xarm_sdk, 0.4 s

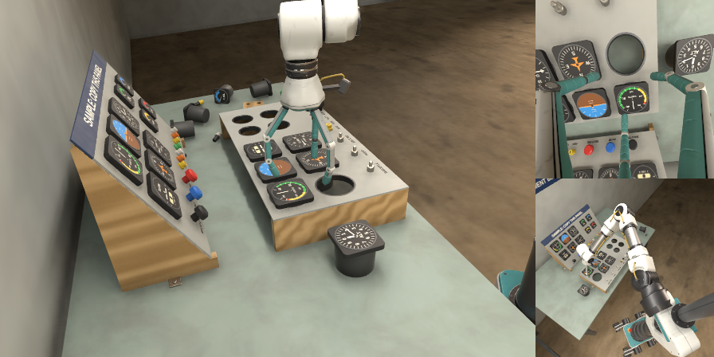R 250 -617 935, 0 0 -100, 100 -7 0, 109, tips 0 -61 200, 52 31 200, -53 30 199. Base. Camera 988 -411 1392, -79 -31 -53, -32 94 -8
arm.set_servo_cartesian([250.3, -616.8, 935.2, 180.0, -0.1, 85.8])
arm.set_gripper_position(528)
arm.move_thumb(0.0, -60.7, 199.7)
arm.move_index(52.3, 30.7, 199.5)
arm.move_middle(-52.8, 30.4, 199.3)
base.move(0.0, 0.0, 0.0)

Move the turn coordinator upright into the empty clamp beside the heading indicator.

arm.set_servo_cartesian([208.8, -659.9, 941.4, 179.8, 0.2, 56.7])
arm.set_gripper_position(540)
arm.move_thumb(0.0, -62.1, 199.7)
arm.move_index(52.9, 31.2, 199.5)
arm.move_middle(-53.1, 30.7, 199.3)
